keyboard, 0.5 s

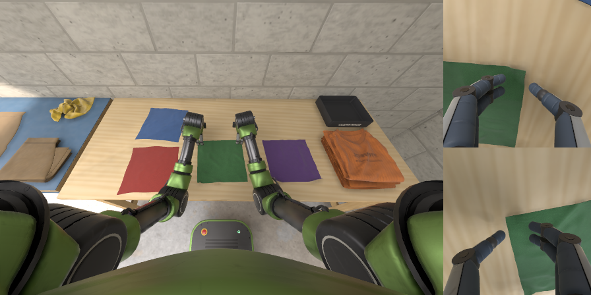R 104 724 516, 0 100 -4, -4 -4 -100, 39, tips 0 -28 146, 12 27 147, -12 27 147. L -125 725 511, 0 100 -4, -4 4 100, 39, tips 0 28 146, 12 -27 147, -12 -28 146. Base. Head 0 58. Camera 771, 0 85 53, 100 0 0

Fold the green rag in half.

R> a1 f10 w1 x1 L> d1 f10 w1
